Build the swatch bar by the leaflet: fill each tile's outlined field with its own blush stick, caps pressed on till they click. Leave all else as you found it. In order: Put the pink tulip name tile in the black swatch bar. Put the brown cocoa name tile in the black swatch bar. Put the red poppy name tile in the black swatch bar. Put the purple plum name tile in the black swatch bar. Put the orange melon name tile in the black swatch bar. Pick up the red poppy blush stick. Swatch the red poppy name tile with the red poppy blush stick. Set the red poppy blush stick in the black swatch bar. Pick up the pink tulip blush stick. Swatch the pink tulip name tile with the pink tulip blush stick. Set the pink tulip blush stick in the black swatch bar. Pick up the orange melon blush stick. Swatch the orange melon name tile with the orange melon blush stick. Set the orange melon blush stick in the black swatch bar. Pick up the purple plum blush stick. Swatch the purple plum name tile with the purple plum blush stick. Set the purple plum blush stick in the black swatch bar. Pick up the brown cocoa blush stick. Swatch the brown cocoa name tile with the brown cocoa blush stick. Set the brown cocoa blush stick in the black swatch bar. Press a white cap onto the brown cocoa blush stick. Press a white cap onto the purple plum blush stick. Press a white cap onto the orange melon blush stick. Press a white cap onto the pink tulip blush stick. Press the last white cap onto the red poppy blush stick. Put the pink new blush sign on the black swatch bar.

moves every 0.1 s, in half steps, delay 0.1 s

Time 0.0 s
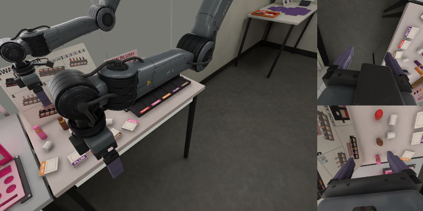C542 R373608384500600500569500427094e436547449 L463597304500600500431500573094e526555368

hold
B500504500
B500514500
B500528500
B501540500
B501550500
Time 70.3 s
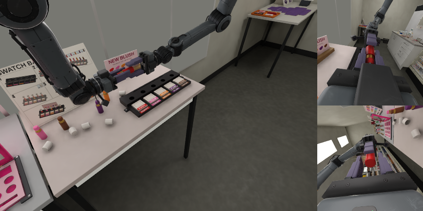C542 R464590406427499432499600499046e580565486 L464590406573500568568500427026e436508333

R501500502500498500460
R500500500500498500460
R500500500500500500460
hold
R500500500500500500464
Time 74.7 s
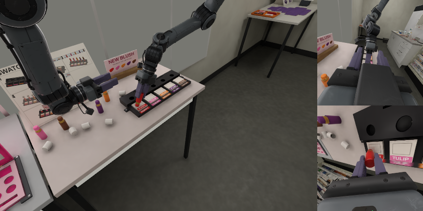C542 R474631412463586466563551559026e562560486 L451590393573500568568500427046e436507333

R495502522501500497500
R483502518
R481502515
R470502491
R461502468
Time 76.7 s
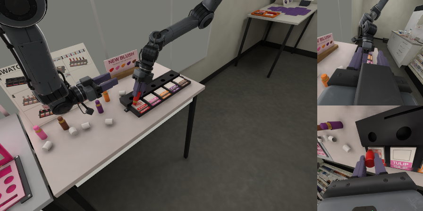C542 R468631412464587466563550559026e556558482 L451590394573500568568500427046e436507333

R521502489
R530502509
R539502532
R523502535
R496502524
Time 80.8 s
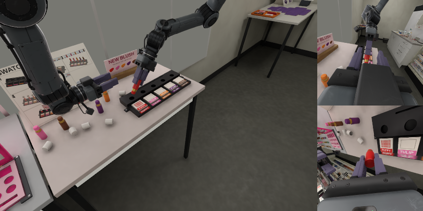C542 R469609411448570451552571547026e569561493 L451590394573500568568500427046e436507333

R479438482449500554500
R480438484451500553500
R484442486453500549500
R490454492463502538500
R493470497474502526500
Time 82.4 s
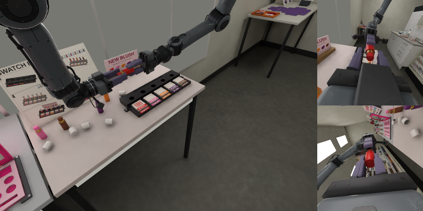C542 R464590406427500431500600500026e579565488 L461590404574499567567500426046e436508333

L517500515
hold
hold
L500500500500500500460
L500500500500500500460
L500500500500500500460
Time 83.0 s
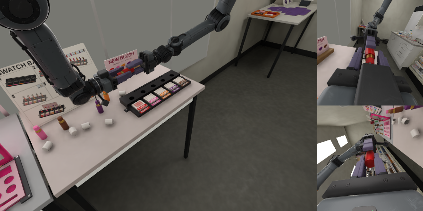C542 R464590406427500431500600500026e579565488 L464590406574499567567500426046e436508334

L500500500500500500461
hold
hold
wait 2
R500500500498500501520
hold
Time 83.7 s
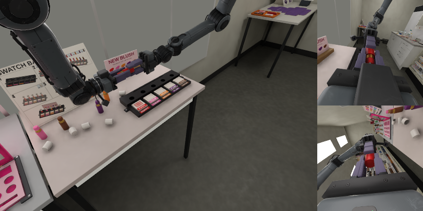C542 R464590406427500431500600500026e579565488 L464590406574500567567500426026e436508334

R500498500500500500500
hold
hold
hold
hold
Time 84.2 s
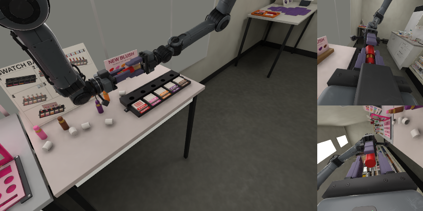C542 R464590406427500431500600500046e579565488 L464590406574499567567500426026e436508334

hold
R507500507
R522500519
R538502537 L499506503496500505500
R553502554 L501516509487500513500e490480504
R553500554 L500528514477500524500e488470503
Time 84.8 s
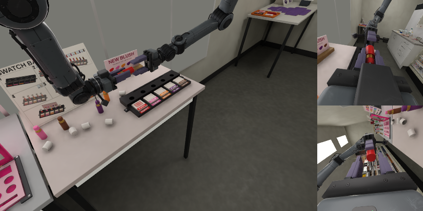C542 R472590414427500432500600500046e588563494 L464592407574506567567500426026e435506334

R543500541 L500540522468500535500
R526498522 L497548521460500542500
R510500508 L497552521455500545500
L495552522455500548500
L492552521455502548500
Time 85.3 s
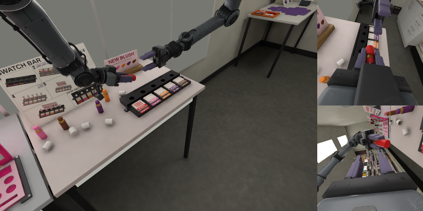C542 R479590420427500431500600500046e594562499 L463605413561557556568500426026e434499333

L490550521453502549500
L490548521453500549500
L489548519456500550500
L489546519455500548500e473550577
L489548519456498547500e472560601
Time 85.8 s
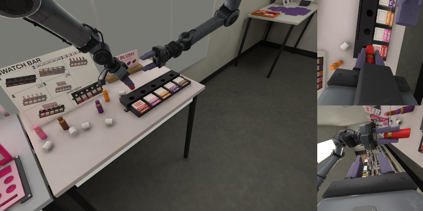C542 R479590420427500431500600500046e594562499 L461619418525594521567499426026e429507345

L487554518461500544500
L491554513471500533500
L497548507485500517500
L500534500
L501516497
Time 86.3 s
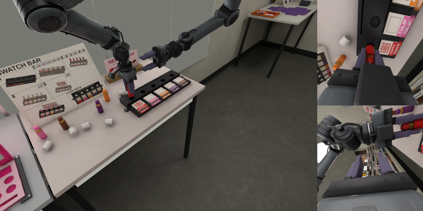C542 R479590420427500431500600500046e594562499 L459632421501600500567500426026e427521365

hold
hold
hold
L500504500498500501500
L501510502
L501518502
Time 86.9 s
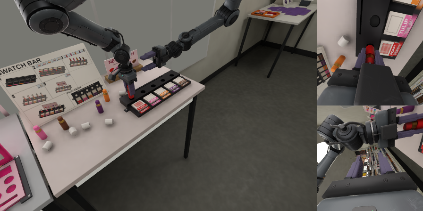C542 R479590420427500431500600500046e594562499 L459633421500600500567500426026e428522366

L500526500
L502528499
L501526502
L500516500
L500504500
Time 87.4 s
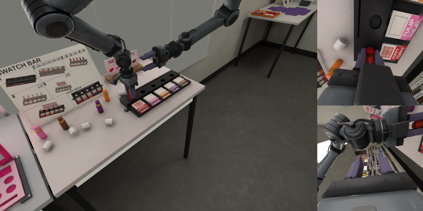C542 R479590420427500431500600500046e594562499 L459639421500600500567500426026e429525368

hold
hold
L500502500500500500519
hold
hold
hold
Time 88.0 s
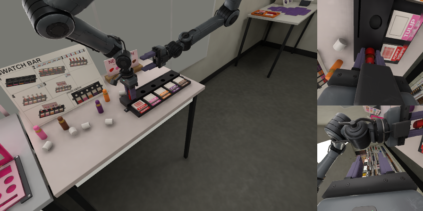C542 R479590420427500431500600500046e594562499 L459639421500600500567500426045e429525368

hold
hold
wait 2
L500480500
L499456498
L491432496498500501500
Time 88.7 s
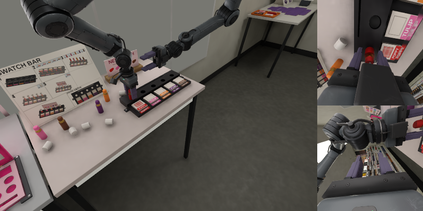C542 R479590420427500431500600500046e594562499 L459635421500600500567500426045e428523366

L481420489498500501503
L449436469495504503500e485448462
L420462449494508506500e491446453
L405482440493510507500
L400494436493510507500
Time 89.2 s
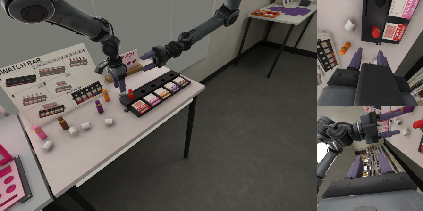C542 R479590420427500431500600500046e594562499 L442620411496600496563500423048e426510355

L398498437494512509500
L398496437494512509500
L400496436494510509500
L400498436495510508500
L400498436495510508500
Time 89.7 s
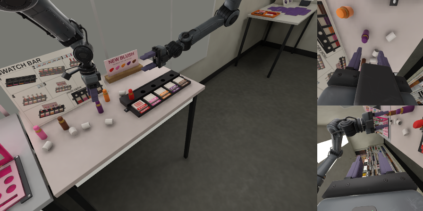C542 R479590420427500431500600500046e594562499 L411619392487599491554500416048e428502344

L398496437495510510500
L399496439495510510500
L398496437494510509500
L398496437495510510500e499490498
L399498439496510509500
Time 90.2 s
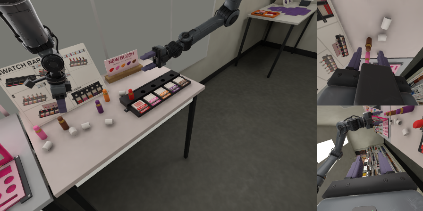C542 R479590420427500431500600500046e594562499 L385619377478597488546499411048e429498340

L407506443496508509500
L419518452495508508500
L447528470
L474532486499502503500
L491524496
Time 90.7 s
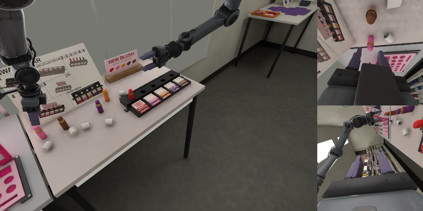C542 R479590420427500431500600500046e594562499 L366624366472595487541499409048e428503345

hold
hold
hold
L498520497
L495540492
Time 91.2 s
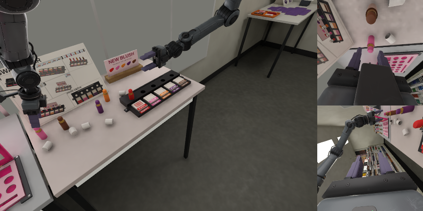C542 R479590420427500431500600500046e594562499 L365627365472595487541500409048e427505347

L490552492
L487556491
L488550493
L490538495
L493520497
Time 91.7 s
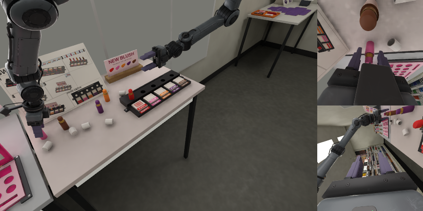C542 R479590420427500431500600500046e594562499 L362640363472595487541500409048e428517357

hold
hold
L500500500501498502460
L500500500501500502460
L500500500500500500460
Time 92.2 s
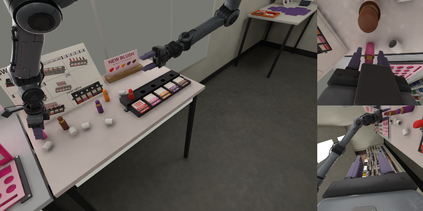C542 R479590420427500431500600500046e594562499 L362641363471595487541500409046e428517357

hold
L499500503500500500462
hold
L500500500
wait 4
L500478500
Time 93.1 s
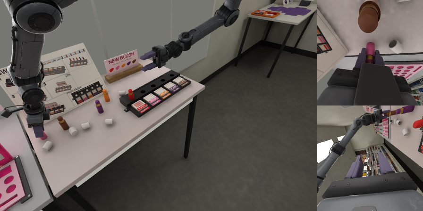C542 R479590420427500431500600500046e594562499 L362641363472595487541500409026e428517357

L500452500
L501422497501500497500
R498500497 L511406502503498493500
L551420520510494479500
L592446536520492461500
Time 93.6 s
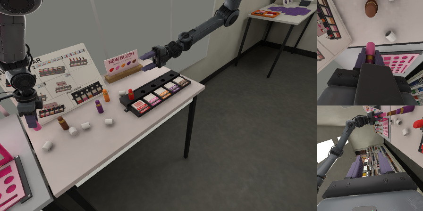C542 R478590420427500431500600500046e594562498 L367621365478597490543500410026e428502344

L616462547525490453500
R500500500 L622468550527488449500
R499498498 L625468551529488448500
L624466549530488450500
R499500498 L624466549531488452500
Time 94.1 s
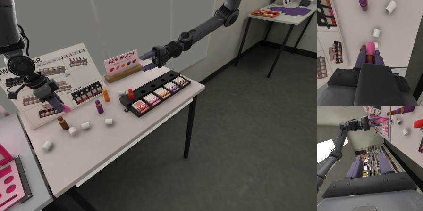C542 R478590420427500431500600500046e594562498 L400611378523596515552501415026e431495336

L623464552533488451500
R499500498500502500500 L622462553533490451500
L621460551534490452500
R499500498 L619458549535488454500
L617458549537488455500
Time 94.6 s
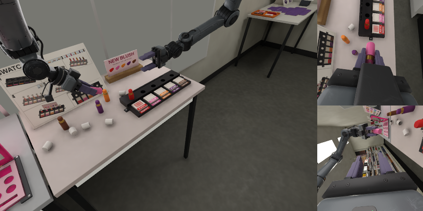C542 R478590419427500432500600500046e594562498 L437599393560564548562500422026e435492330

L616458552536488456500
L612460552534488460500
L600470552526492469500
L586480552518494479500
L562488546510496489500
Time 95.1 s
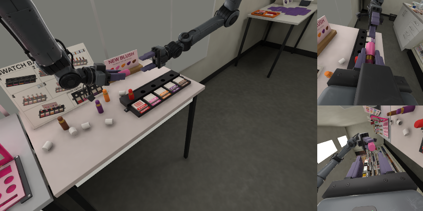C542 R478590419427500432500600500046e594562498 L463592406569534564568499427026e436494329

L540496534
L519500519
L506500506
hold
hold
hold
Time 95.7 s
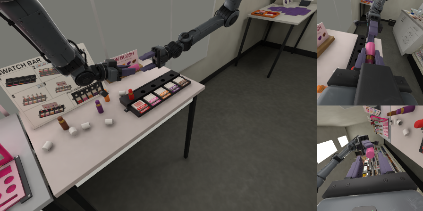C542 R478590419427500432500600500046e594562498 L468591410569532565568499427026e436496329

R489500490
R480500480
R474500474
R474502474502498499500
R475500476
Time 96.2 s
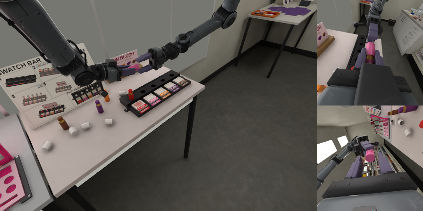C542 R473590414427500431500600500046e588563494 L468591410569532565568499427026e436496329

R478500481
R490500488
hold
hold
R500500500500500500460
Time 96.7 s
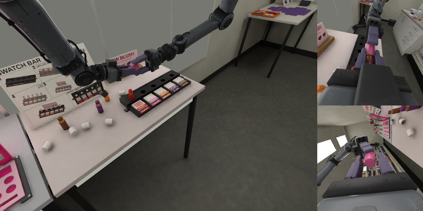C542 R470590411427501431500600500046e585564492 L468591410569532565568499427026e436496329

R500500500500500500460
R500500500500500500460
hold
hold
R500500500500500500465
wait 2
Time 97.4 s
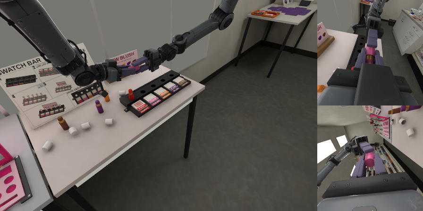C542 R470590411427501431501600500026e585564492 L468591410569532565568499427026e436496329

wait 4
L500500500502500499520
hold
L500500500500500500500
hold
hold
hold
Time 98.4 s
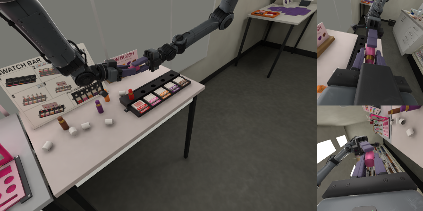C542 R470591411427501431501600501026e585564492 L468591410569531565568500427046e436496329

hold
hold
L492500491
L475500476502500499500
R502506503504500495500 L460498464510500489500
R507518507511500488500 L453498456524500475500
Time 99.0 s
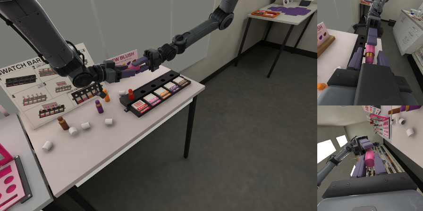C542 R470591411427503431502600502026e585564493 L463591405570527566568499427046e436496329

R515534516522500479500 L458498460530500469500
R524548523532500468500 L473498472526500474500
R530558528538500459500 L489498486518500484500
R534564531543500456500 L497500495
R534566535545500455500
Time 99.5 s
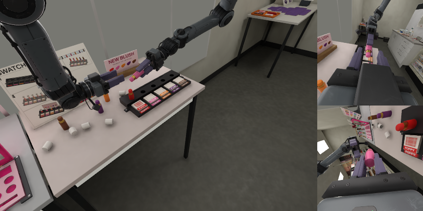C542 R476603417433540437529592527026e586561500 L456590399573500568568500427046e436507333

R534564535545500452500
R536566534544500453500
R535568532540500458500
R525560524530500469500
R513548513516498485500
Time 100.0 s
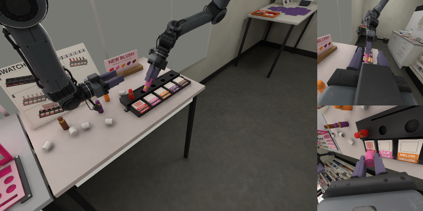C542 R486621426459583462561555557026e574559500 L456591399573500568568500427046e436507333

R505534504
hold
hold
R500500500
hold
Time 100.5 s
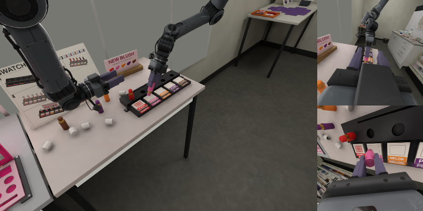C542 R487627427463586466563550560026e573559499 L456591399573500568568500427046e436507333

R497504495
R489510486
R486514485
R491516489
R500512493
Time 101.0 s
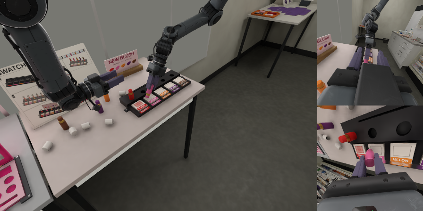C542 R485630425463587466563550560026e571559497 L456590399573500568568500427046e436507333

R509506487
R522502498
R538502523
R534502538
R509502530501500497500
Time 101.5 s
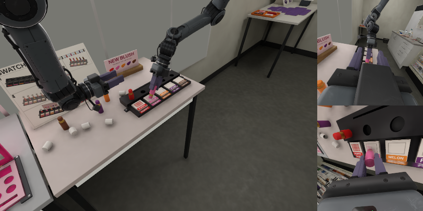C542 R491631428463586465562551559026e577559501 L456591399573500568568500427046e436507333

R489502519
R482502516
R474502505
R463502479
R467502464
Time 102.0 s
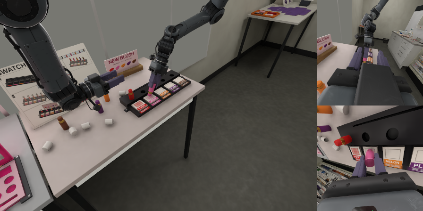C542 R485631429464587465563550559026e571559499 L456591399573500568568500427046e436507333

R492502469
R513502482
R519502485
R524502497
R537502521500500500500
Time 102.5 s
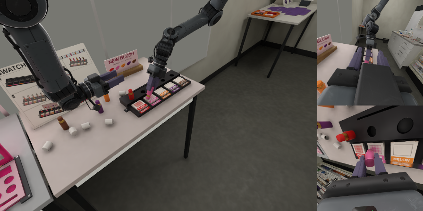C542 R487631424464587466563550559026e572560497 L456590399573500568568500427046e436507333

R533502536
R509502530
R487502520
R481502519
R475502506
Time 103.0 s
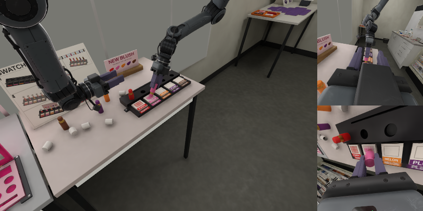C542 R489631431464586465563550559026e575558502 L456590399573500568568500427046e436507333

R463502479
R466502465
R489502469
R511502481
R518502484
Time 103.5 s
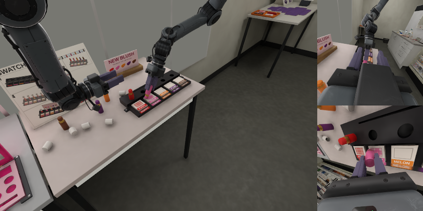C542 R484631425463586466563550559026e570559497 L456591399573500568568500427046e436507333

R526502495
R538502523
R534502538
R508502531
R487502520
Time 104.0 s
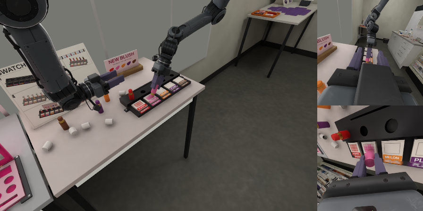C542 R491631429463586465563551559026e576559501 L456591399573500568568500427046e436507333

R481502519
R476502503
R463502479
R466502465
R491502470
